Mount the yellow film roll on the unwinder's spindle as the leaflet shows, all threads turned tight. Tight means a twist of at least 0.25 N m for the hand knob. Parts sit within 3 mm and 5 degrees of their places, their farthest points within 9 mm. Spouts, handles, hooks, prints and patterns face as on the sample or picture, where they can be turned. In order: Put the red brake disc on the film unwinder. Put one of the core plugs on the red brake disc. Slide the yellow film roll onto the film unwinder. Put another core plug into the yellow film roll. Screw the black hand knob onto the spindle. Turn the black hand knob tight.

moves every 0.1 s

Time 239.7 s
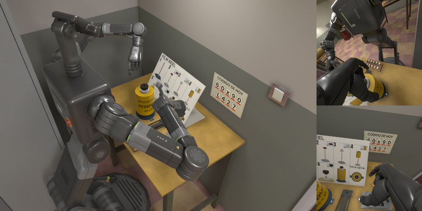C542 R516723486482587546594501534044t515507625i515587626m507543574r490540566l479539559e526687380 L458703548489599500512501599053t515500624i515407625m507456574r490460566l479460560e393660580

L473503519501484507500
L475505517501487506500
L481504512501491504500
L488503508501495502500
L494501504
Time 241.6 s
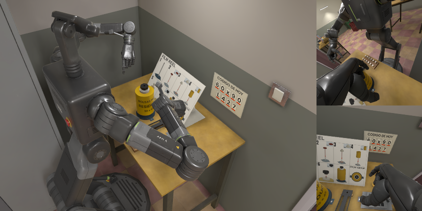C542 R516723486483587546594501534044t515507625i515587626m507543574r490540566l479539559e526687380 L446705557479598498487500599053t515500624i515407625m507456574r490460566l479460560e380661580

hold
hold
hold
hold
hold
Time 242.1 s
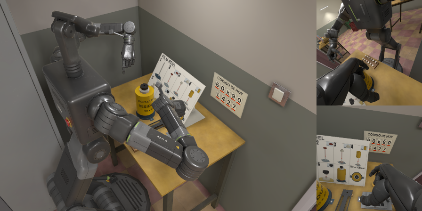C542 R516723486483587546594501534044t515507625i515587626m507543574r490540566l479539559e526687380 L446705557479598498487500599053t515500624i515407625m507456574r490460566l479460560e380661580

done
